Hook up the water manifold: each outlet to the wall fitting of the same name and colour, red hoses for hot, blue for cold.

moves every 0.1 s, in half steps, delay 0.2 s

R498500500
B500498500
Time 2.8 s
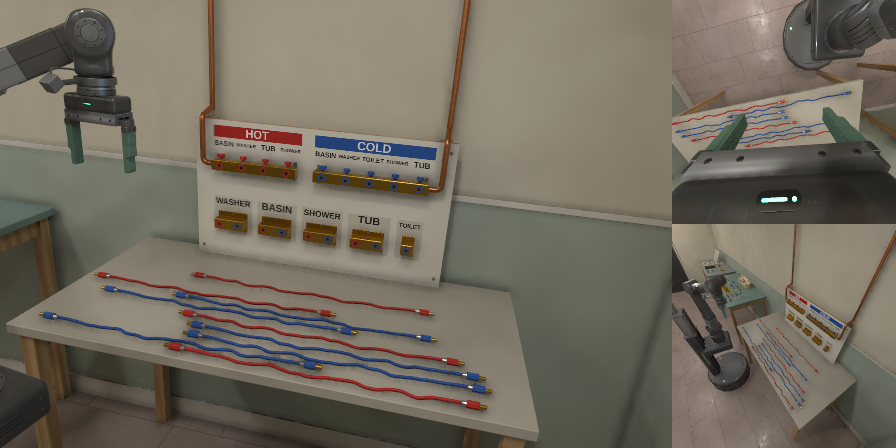C520 R399565477500600500406500534110e312533462

B502492501
B503485502
B505477503
B506469504
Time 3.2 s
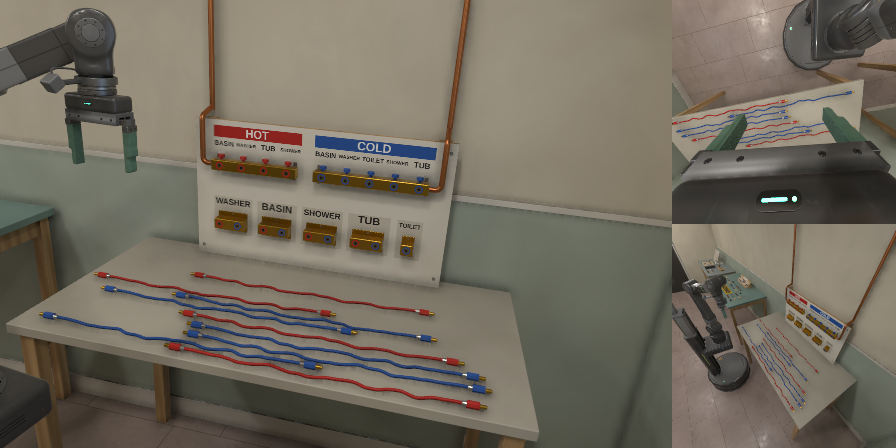C520 R400565477500600500406500533110e313533461

B508462505
B509456505
R502500502 B510450506
B511445507
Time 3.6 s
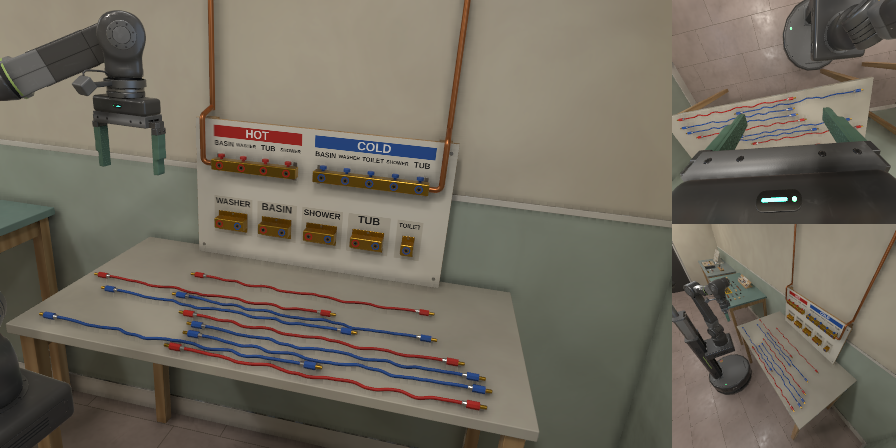C520 R415565476500600500405500532110e325533459

B512441507
B513438507
B514434508
B514432509
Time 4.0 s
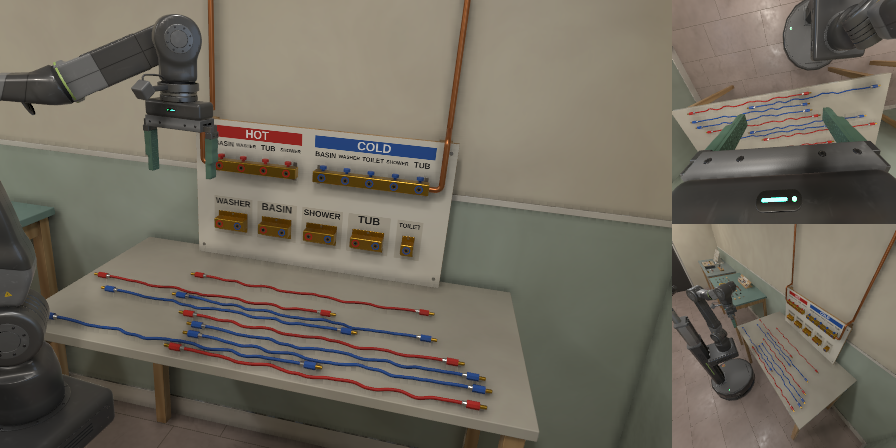C520 R439565474500600500405500530110e349533456

B514431509
B514431508
B515431508
B514432508
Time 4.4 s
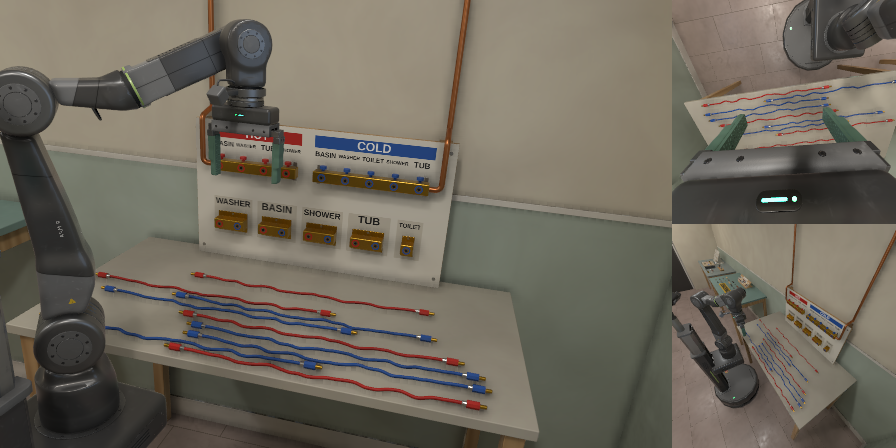C520 R469565474500600500404500528110e379533453

B514435508
B513438508
B512442507
B511447507
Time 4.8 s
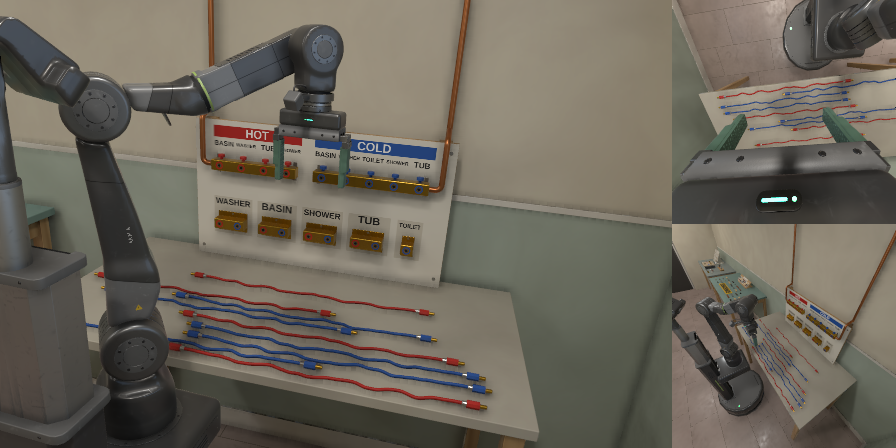C520 R498565474500600500403500525110e409533451

B510452506
B508458505
B507464504
B506471504
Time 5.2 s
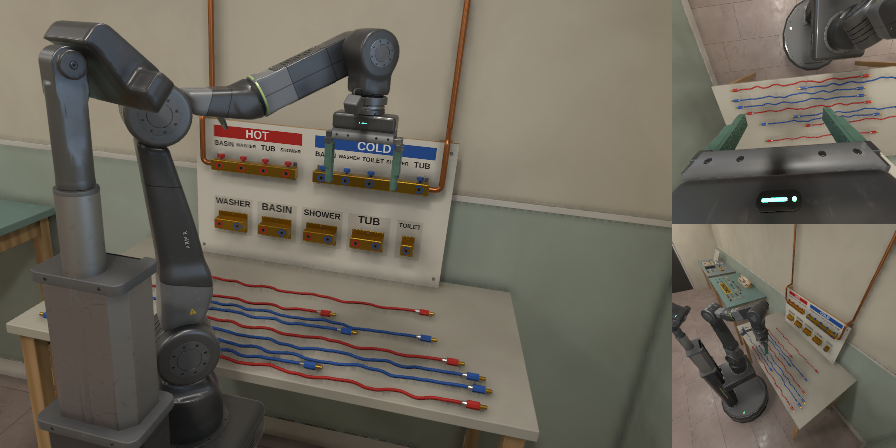C520 R520565474500600500403500523110e433533450

B505478503
B503486502
hold
hold
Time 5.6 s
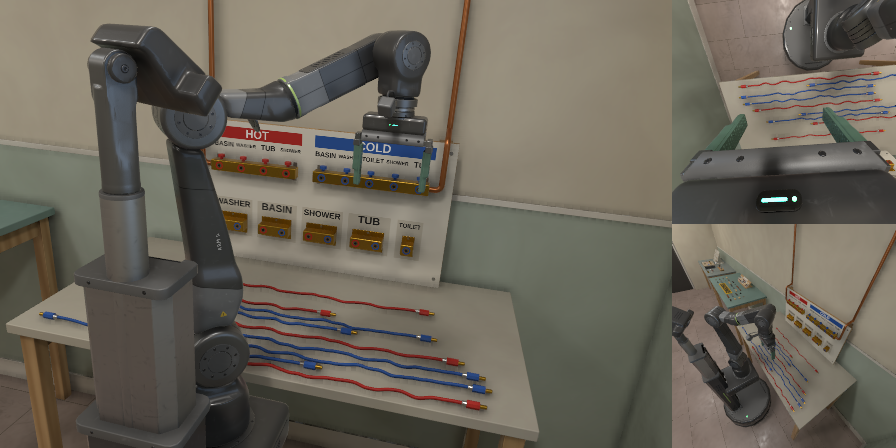C520 R532565475500600500403500522110e446533449

hold
hold
hold
hold
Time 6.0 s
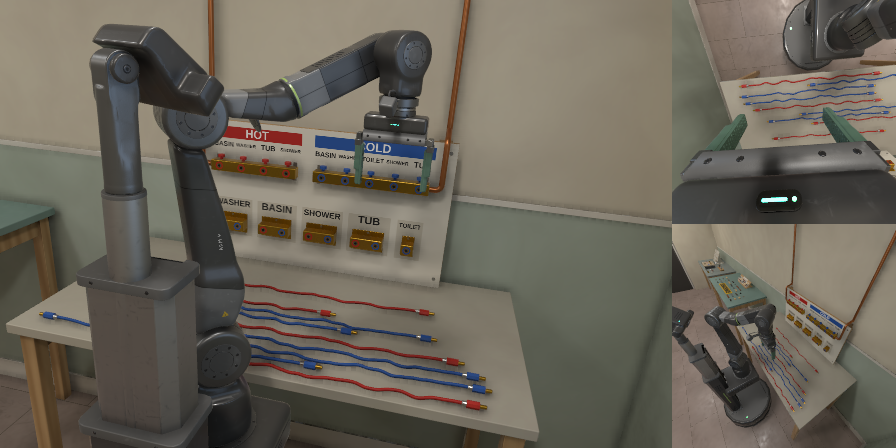C520 R532565475500600500403500522110e447533449

hold
R493506508500498500500
R483514521502496500491
R468526538504492500500
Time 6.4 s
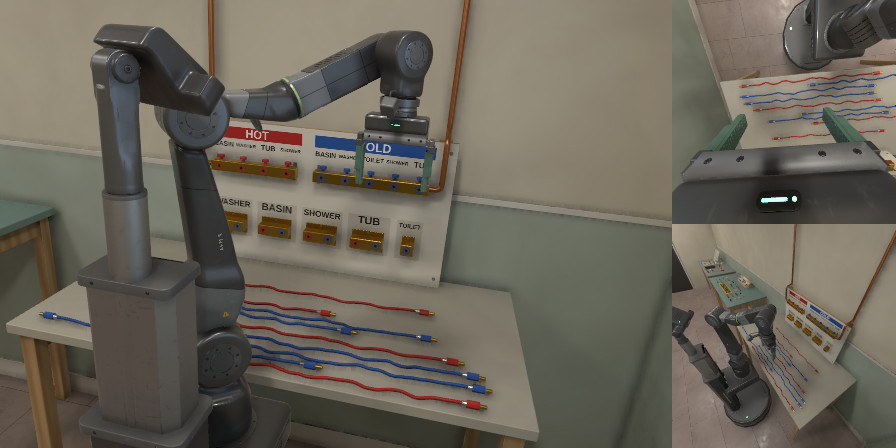C520 R532565475500600500403500522110e448533449

R455538555504488498480
R444550572504484498500
R435560582506482500490
R431566588508480501500
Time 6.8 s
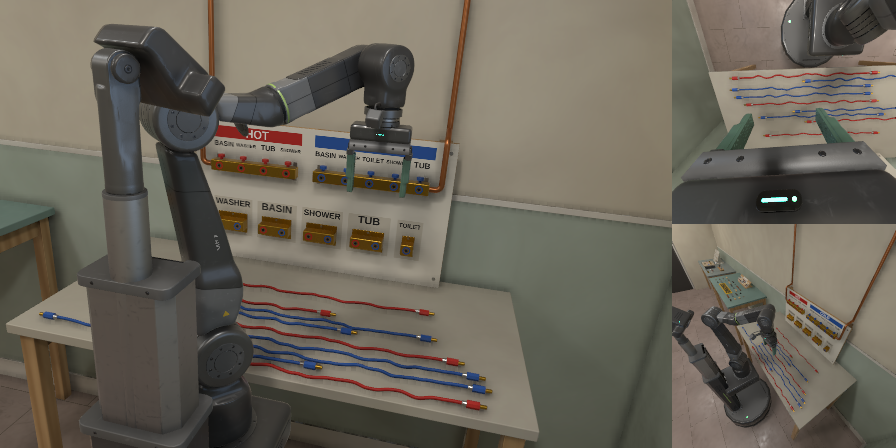C520 R525572484501600502401500515090e444534446

R430566591508480499489
R430566591508480499500
R430564591508478501490
R430564593508478501500
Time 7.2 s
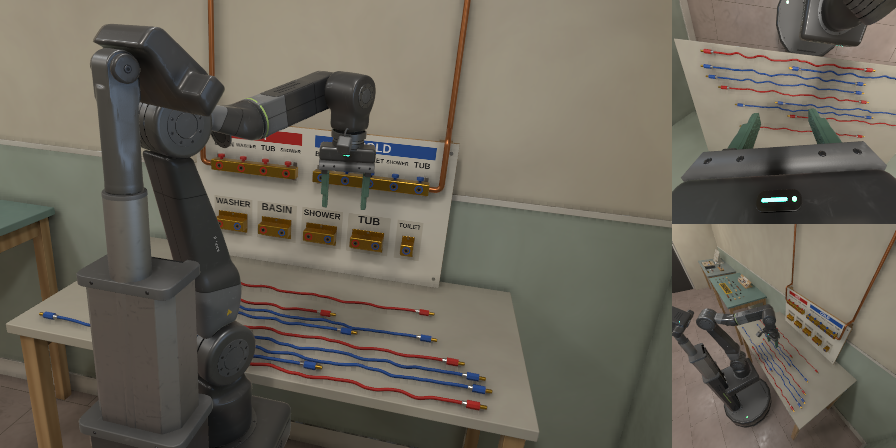C520 R510586503501600507400501500069e442535438

R430566593508480501492
R428566591508478501500
R428566591508478503493
R430566593510478503500
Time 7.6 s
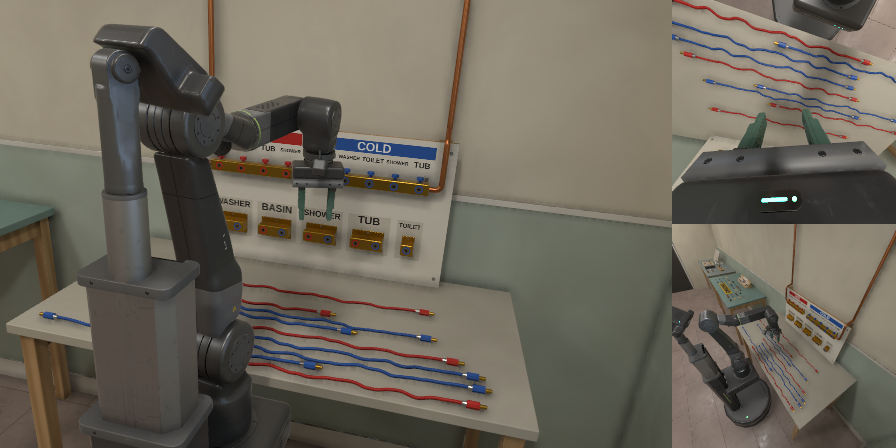C520 R495601523499599511401500485051e447534437

R430566593510476503495
R428564591510474503500
R428566591508474503497
R428566591508474505500
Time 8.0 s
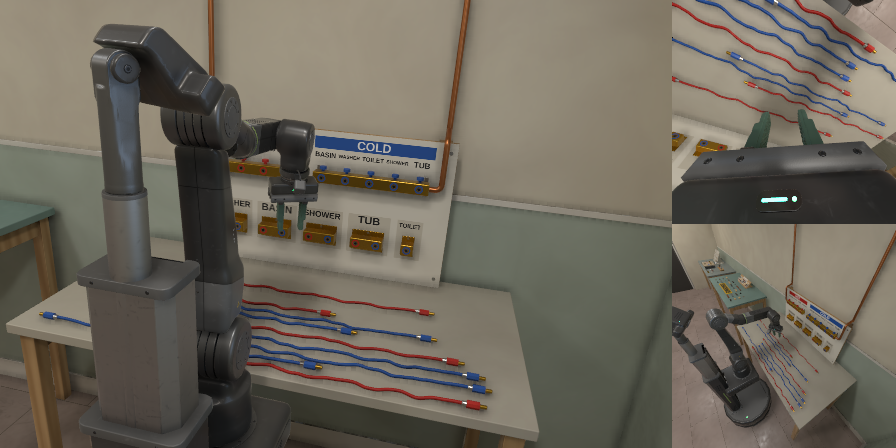C520 R479615543494598517405500467039e453533446

R428564591510472505500
R428564591510470505500
R426564591510470505500
R426564591510468507500
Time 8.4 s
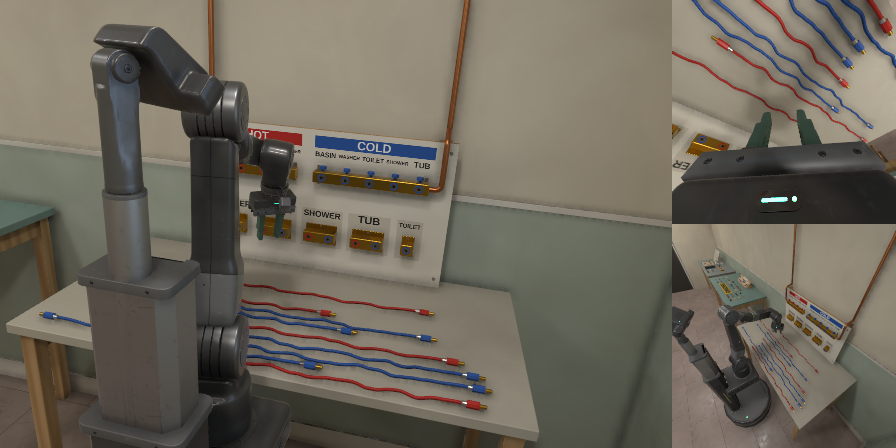C520 R463629562488597521414500449036e454533464

R423564589511466509500
R423562587511462509500
R423562587511460511500
R419560585509456513500
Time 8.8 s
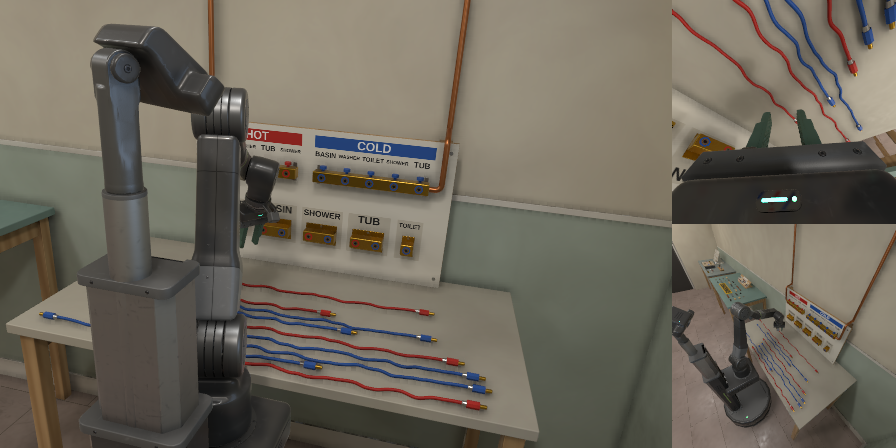C520 R447643581477595522429500429036e451538486

R419558583509452513500
R425552575509452515500
R434548564507456516500
R449540547507466512500
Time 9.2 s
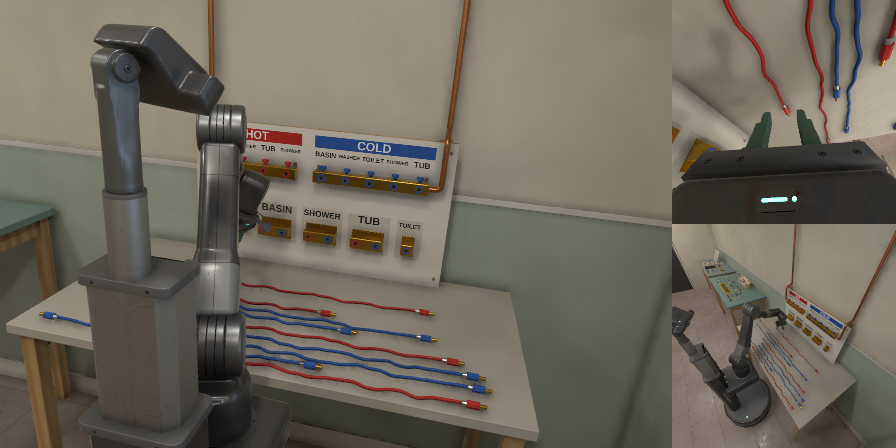C520 R429656599462591517457499410036e447549509

R462536530504478508500
R469534518502488506500
R475536512500494504500
R480530507
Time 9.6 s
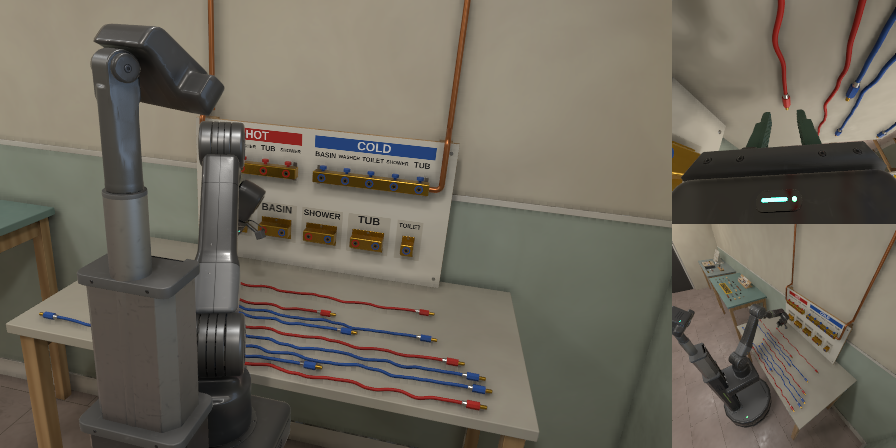C520 R418666609452587511478500402036e444560524

R486520503502498500500
R494510500
R500504498
R502500498
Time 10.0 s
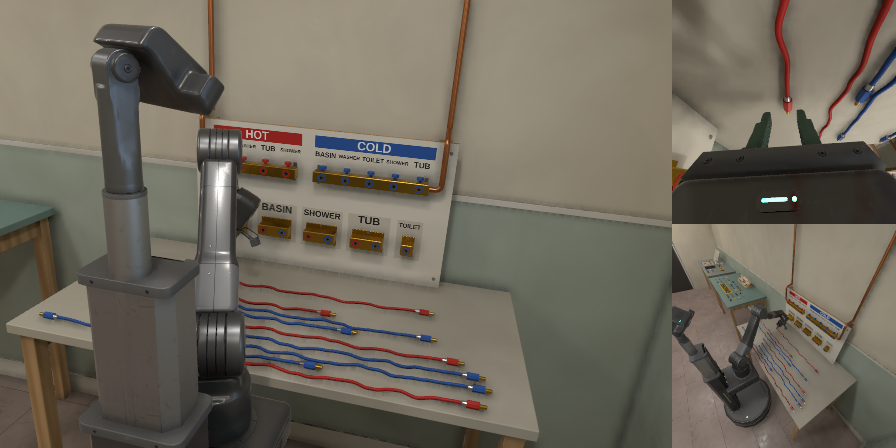C520 R414672610451587510481500402036e441565528

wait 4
R502496496
hold
hold
hold
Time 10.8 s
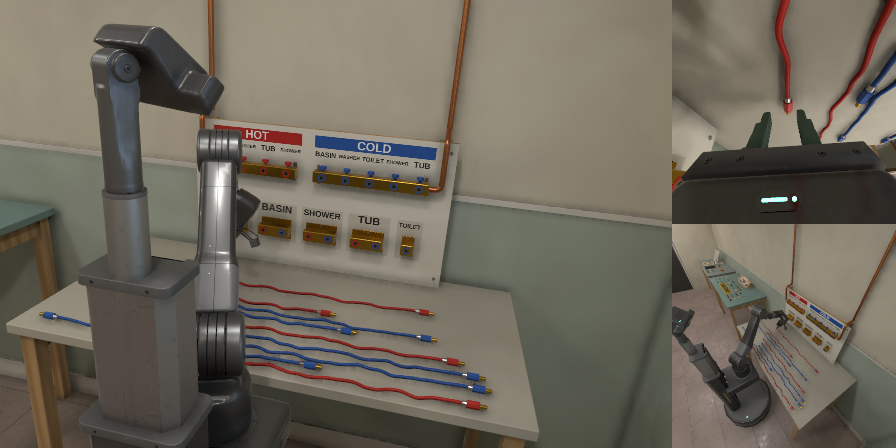C520 R414672610451587510481500402036e441565529

R496502498500502500500
R492510497
R482520495500502500500
R476528496
R474534496500502500500
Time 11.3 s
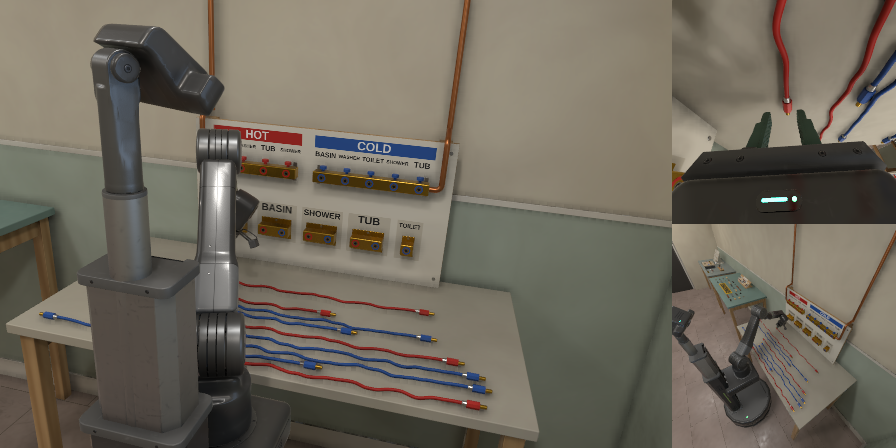C520 R413673610451587510480500402036e441565529

R476534498
R482524499
R490514501500500502464
R496508500
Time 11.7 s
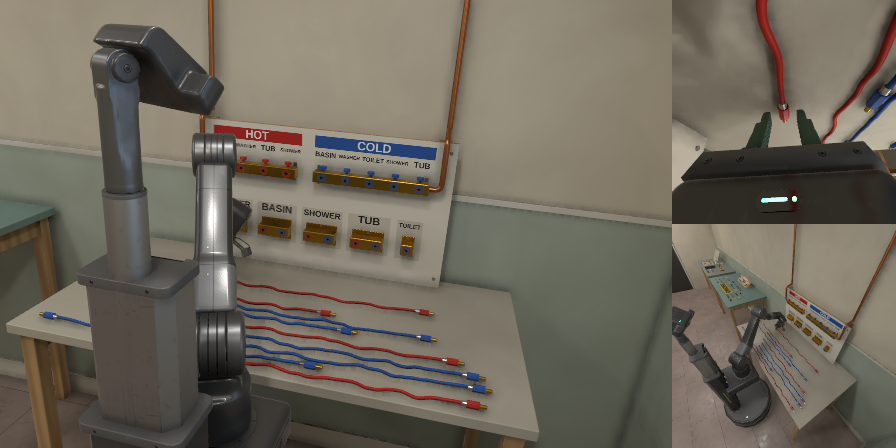C520 R407680609451587511478500402036e437569531

hold
hold
R502498498
hold
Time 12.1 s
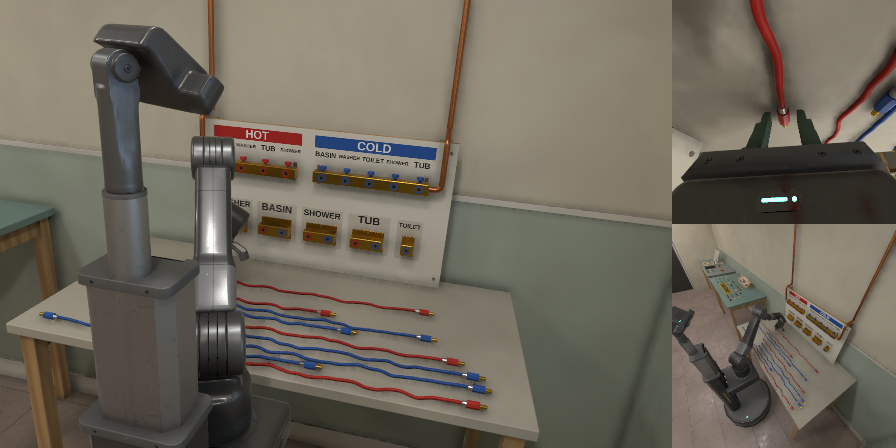C520 R406683610451586510478499402030e436570533

hold
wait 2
R502486498500502500500
R506468498500506500500
R512442495500512500500
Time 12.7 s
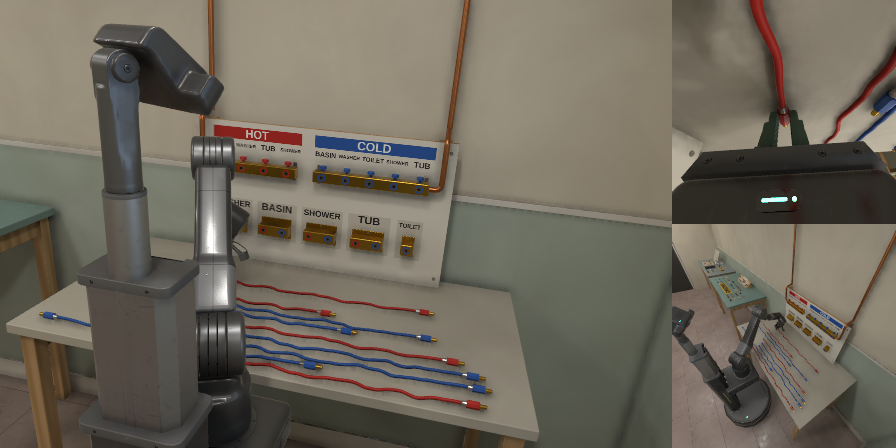C520 R406683610451586510478499402016e437570533

R524422492500520500500
R545410489502536498500
R567408486500550498500
R585420483500558500500
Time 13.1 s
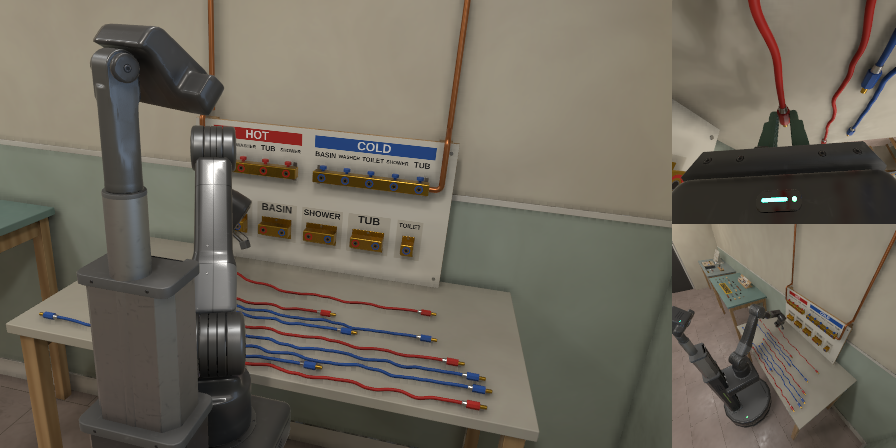C520 R410669609453586517466500406016e438563526

R595440484500562500500
R601454482500562500500
R607460481500562498500
R615466479500564498500
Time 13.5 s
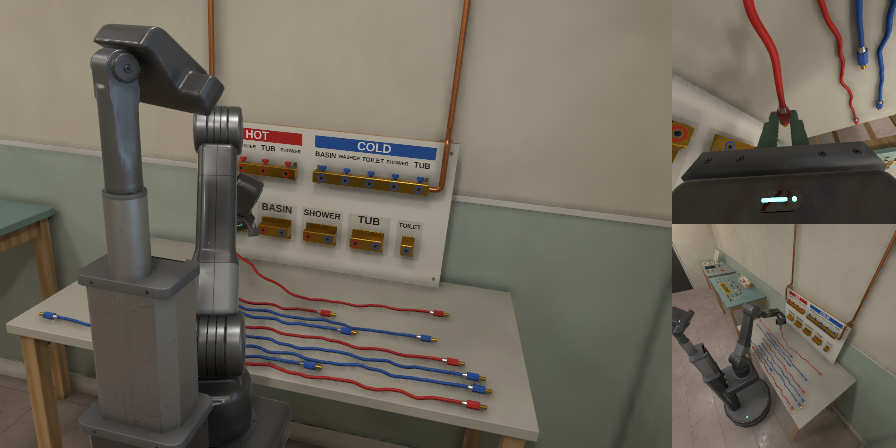C520 R428654606464586536429500430016e445550510

R621472478500564500500
R629480478500564500500
R631488482500562498500
R626504500500560498500
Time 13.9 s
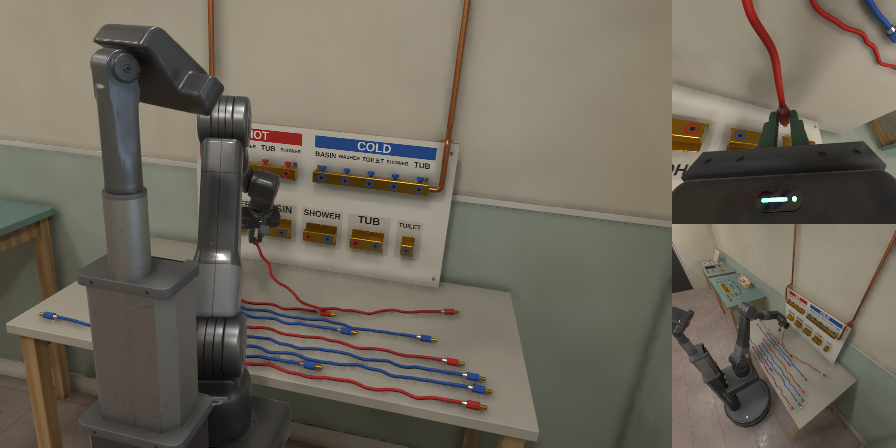C520 R454647602484586548405499470016e451543499

R614518523500556498500
R581528541500540498500
R549528553500526498500
R527522552500514500500
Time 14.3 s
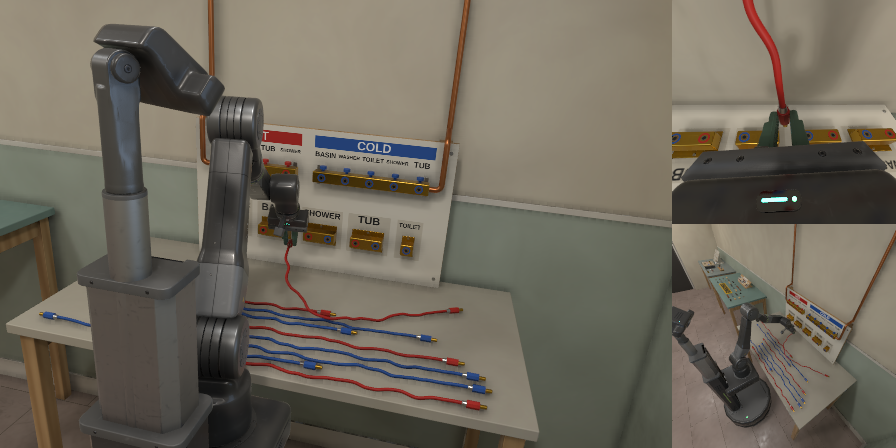C520 R479649603506587550401500512016e456544500

R517512547500506500500
R512502533
R505500522
R503498512
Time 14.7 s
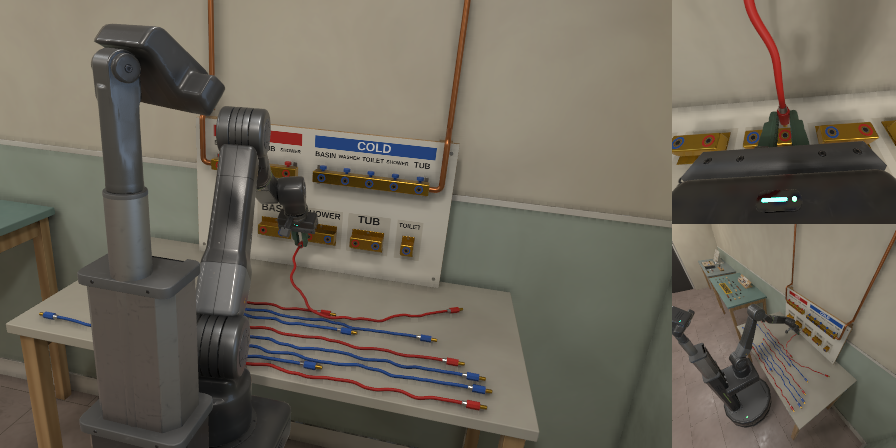C520 R485653614511587549402500521016e458550511

R500498506
R500498502
R500498500
hold
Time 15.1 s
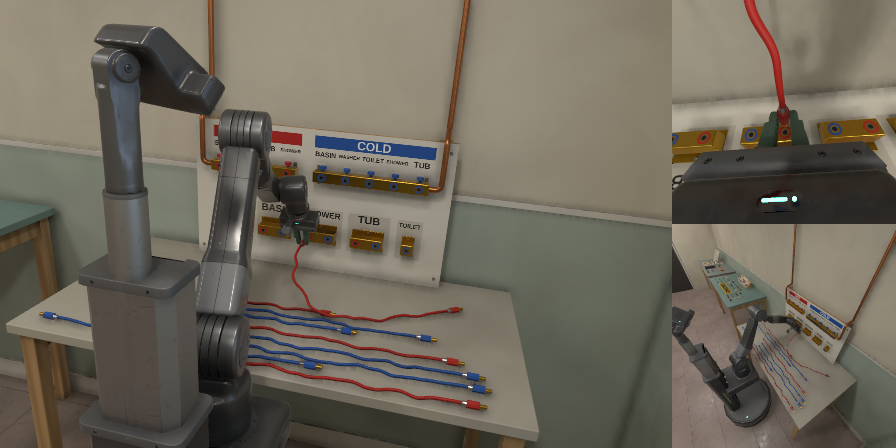C520 R486653617511587549402500521016e458552514

hold
R500498500
R502498504
R503496508500502500500
R505496510
R503496510498500500500
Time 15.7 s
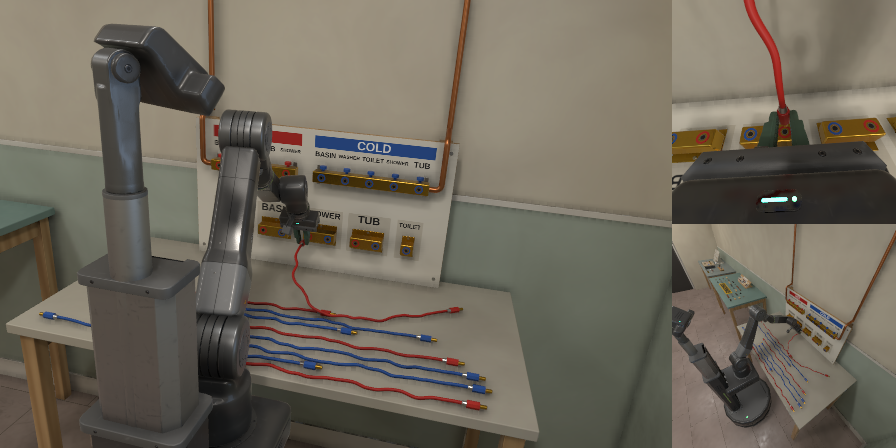C520 R486653618511587549402500521016e458552514

R504498508
R503498508
R503498508
R503496508
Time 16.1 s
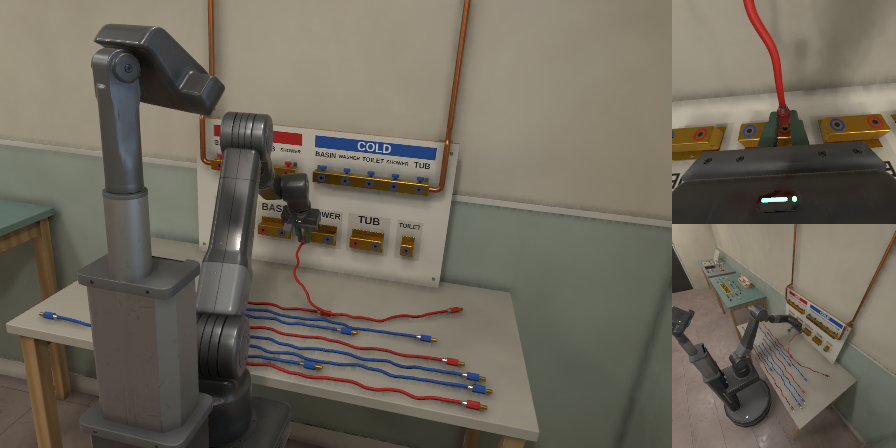C520 R487652620511587548402500522016e459554516

R503496510500502500500
R503498510
R503500508
R503498508
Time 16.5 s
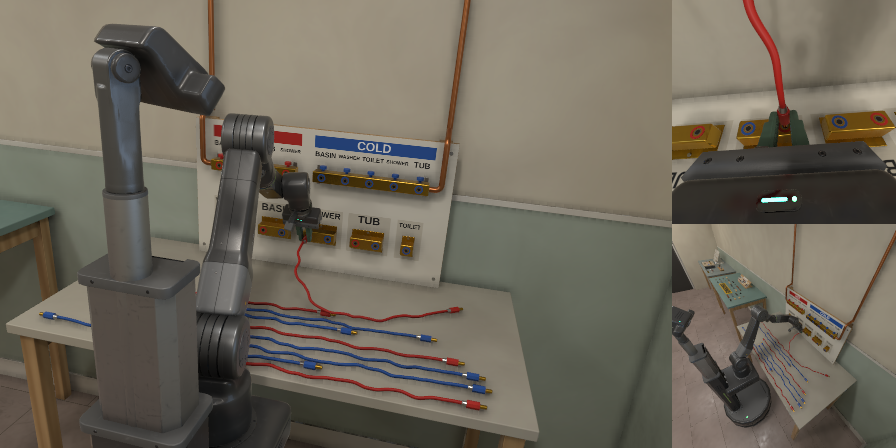C520 R488652623511587548403500522016e459555518

R503498510
R503496512500500500500
R503496514
R505496518502498500500
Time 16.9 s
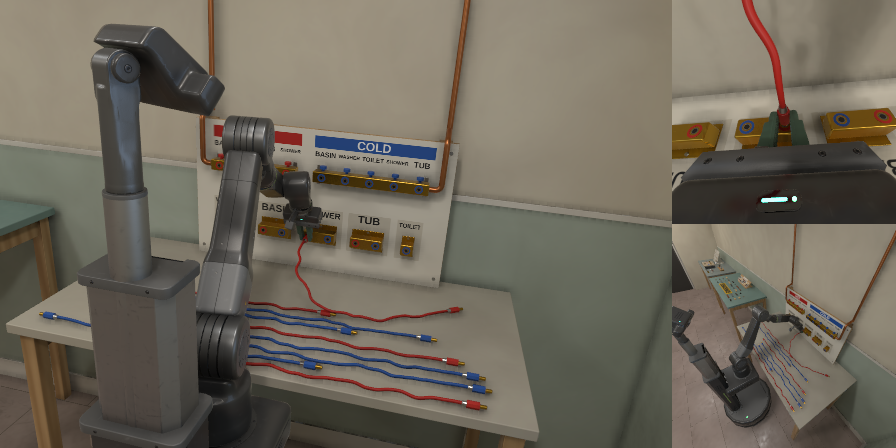C520 R488652624511588547403500523016e459556519

R505498518
R505498520502500500500
R505498522
R506498526504500500500
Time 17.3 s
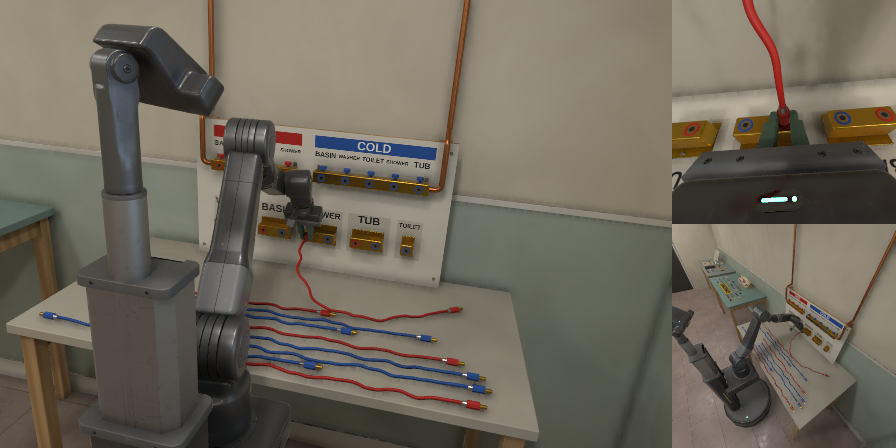C520 R488652626510589545402500522016e460557521

R506496530
R508496534
R508496538
R508496538
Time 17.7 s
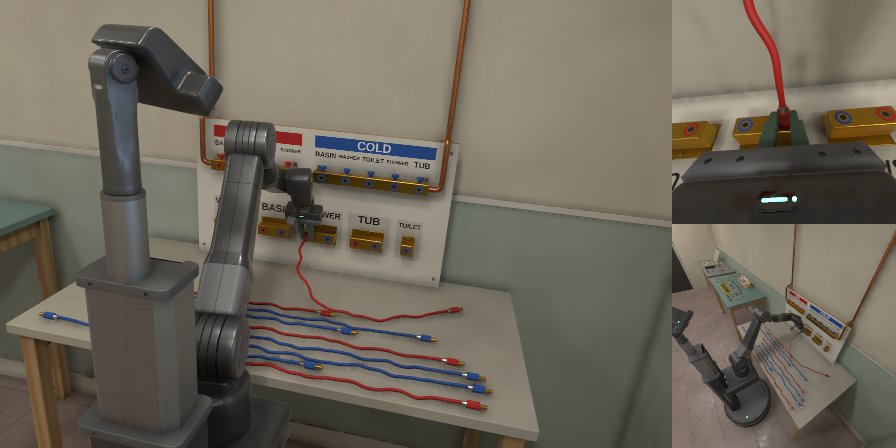C520 R488652626510590542403500522016e460559523

R500502502500500500500
hold
hold
hold
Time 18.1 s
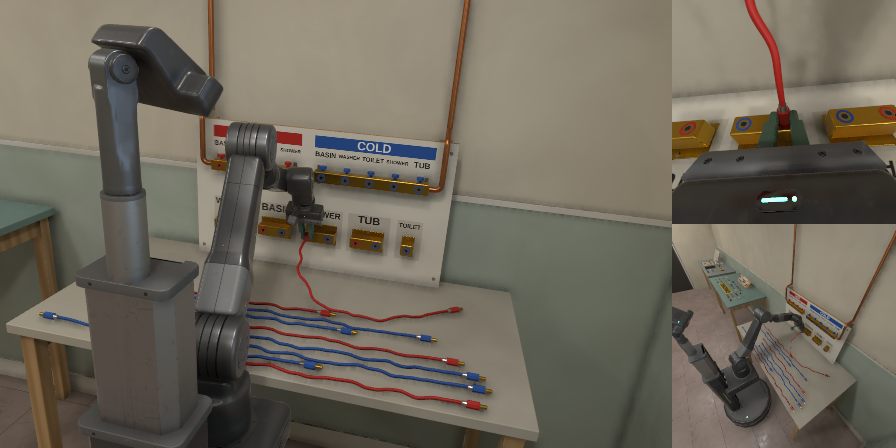C520 R489653627509591541402500522016e460560524

hold
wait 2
R500502500504500500500
hold
hold
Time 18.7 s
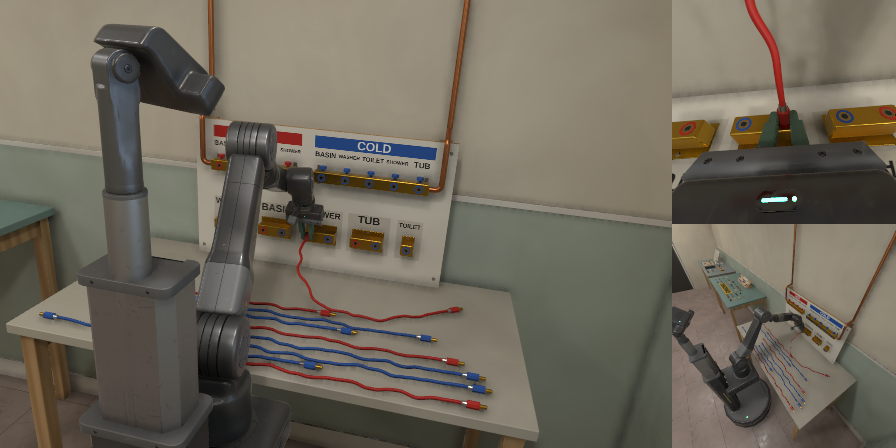C520 R489653627509591541402500522016e460559523

R500498496500500500520
R500496494
R500494494
R499492492
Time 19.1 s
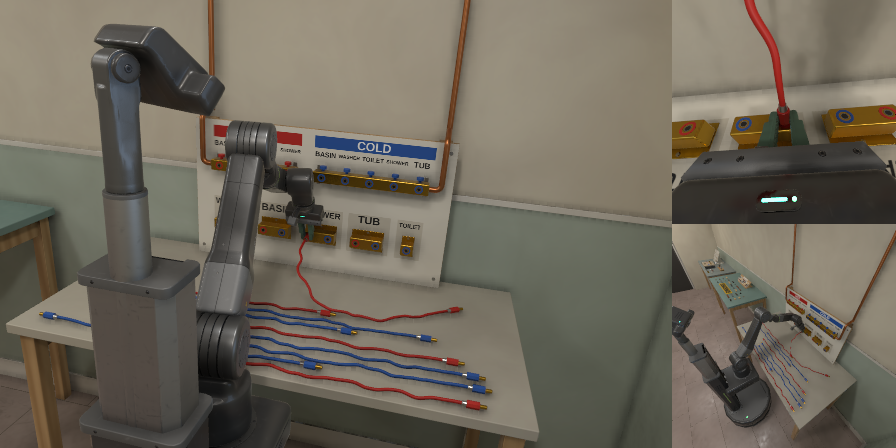C520 R489653627510590542402500522016e460559523

R497482488500498500500
R495472482500492500500
R484454471500484500500
R463444460500476500500
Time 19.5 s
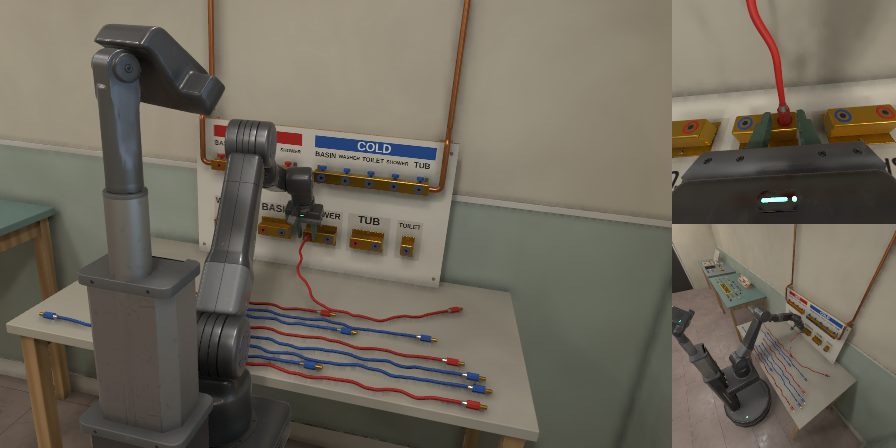C520 R488651626509590542402500522036e460558521

R423460459502470500500
R388488465502466500500
R368508470500464500500
R364514473500466500500
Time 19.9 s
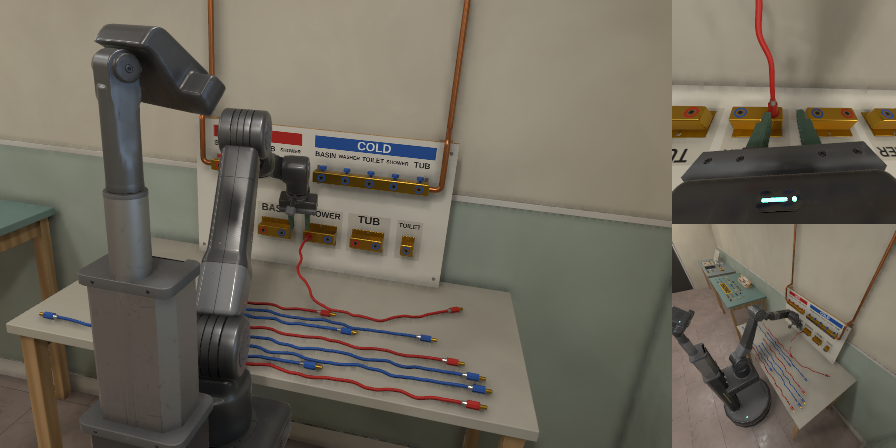C520 R480642619502590544400500505036e457550511

R364516475502466502500
R366516474502464502500
R366518474502464502500
R366518474502464502500
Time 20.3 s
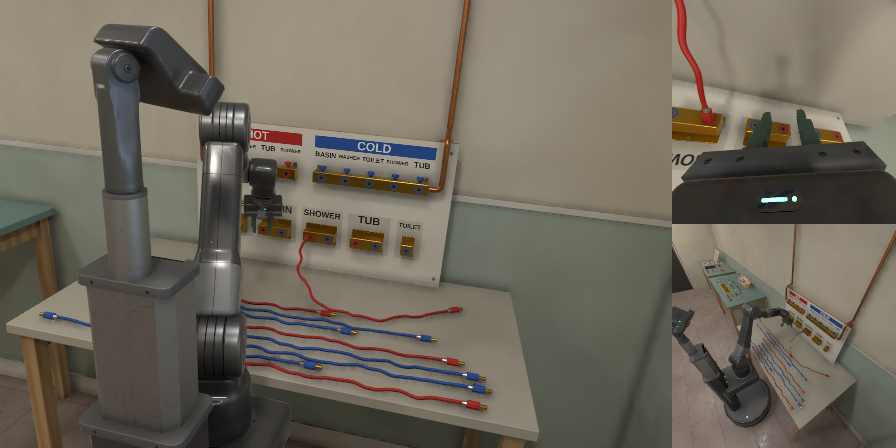C520 R450644613491589544402500479036e448547506

R366518474502462502500
R366520474502460502500
R366520476500458502500
R366520478500458502500
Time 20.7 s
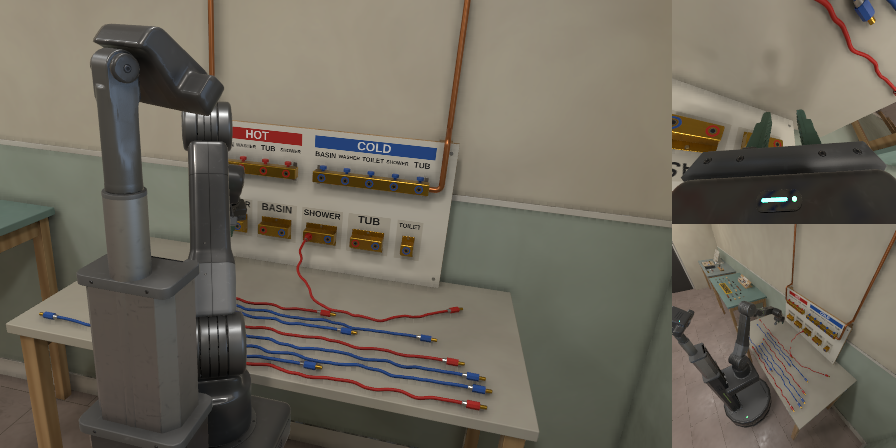C520 R421649608478589541412500453036e439548505

R366520478502456504500
R366522476502454504500
R366522478502452504500
R369524482500450504500
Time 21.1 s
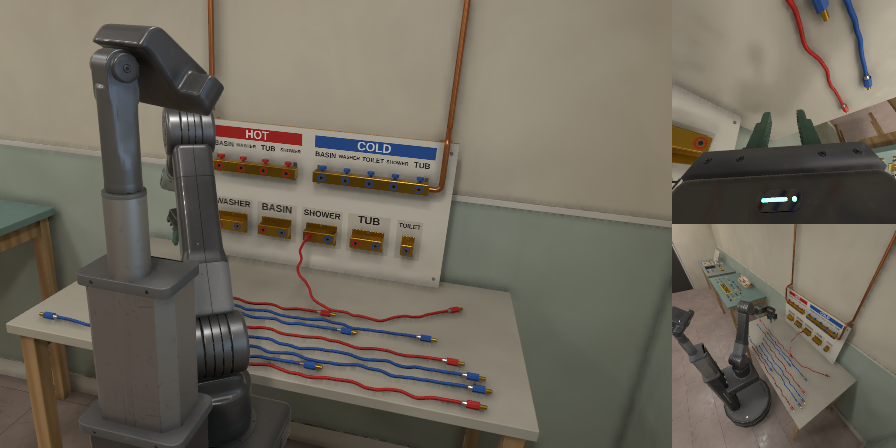C520 R391654603466588533431500427036e429551508

R377524484500452502500
R389522485502456502500
R413522489502466504500
R437526494500478504500
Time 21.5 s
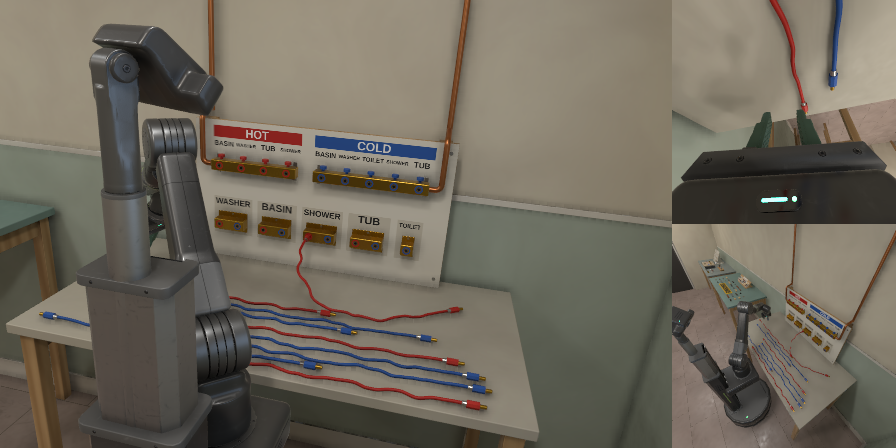C520 R362659600455587518462500408036e417560514

R456530497500488502500
R466532498500492502500
R478528501
R486520501
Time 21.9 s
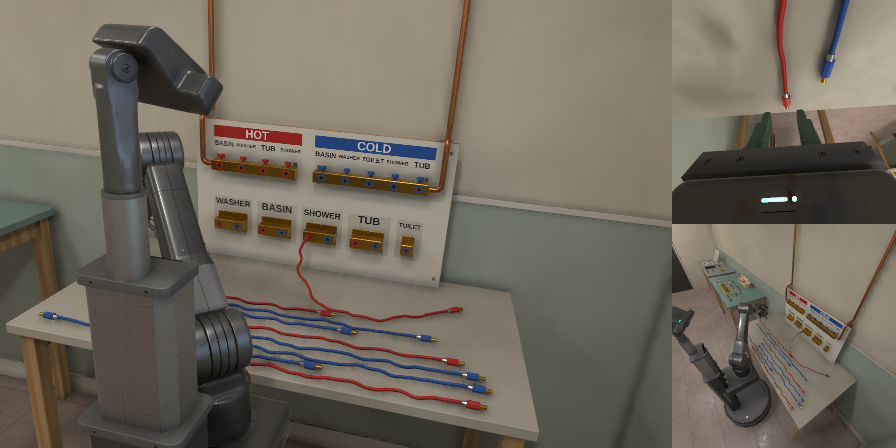C520 R346666598451587510480500402036e409568518

R494510498500500500500
R498504498
hold
hold
